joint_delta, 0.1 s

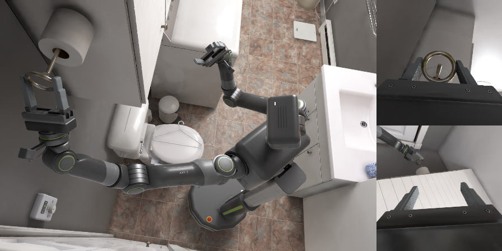R joints 56 -6 106 101 -44 46, 482 43 1658, -8 73 68, -18 -68 71, 90. L joints 87 78 48 133 -47 152, 483 595 1933, 56 -36 75, -71 -67 21, 70. Torso joints 939. Camera 44 569 2459, 27 -31 -91, -61 -78 9

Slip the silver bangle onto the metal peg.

R500499501498499501500 L485488526498526503490
